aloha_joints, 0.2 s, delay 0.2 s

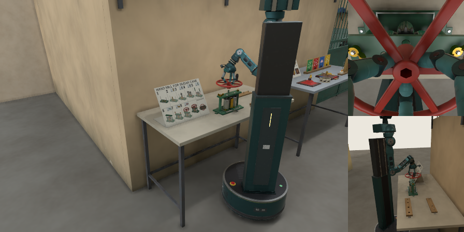R joints -52 -7 135 29 -98 143, 208 244 230, 1 0 -100, 18 -98 0, 30, tips 0 -23 151, 20 12 151, -20 12 151. Torso joints 836. Base. Camera -1695 489 797, 91 10 -41, 10 -99 -3
[-0.901, -0.116, 2.354, 0.500, -1.710, 2.495, 0.20, 0.000, -0.023, 0.151, 0.020, 0.012, 0.151, -0.020, 0.012, 0.151, 0.836, 0.000, 0.000, 0.000]

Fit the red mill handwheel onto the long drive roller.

[-0.903, -0.140, 2.314, 0.496, -1.654, 2.464, 0.10, 0.000, 0.000, 0.139, -0.007, -0.006, 0.133, 0.007, -0.007, 0.132, 0.836, 0.000, 0.000, 0.000]
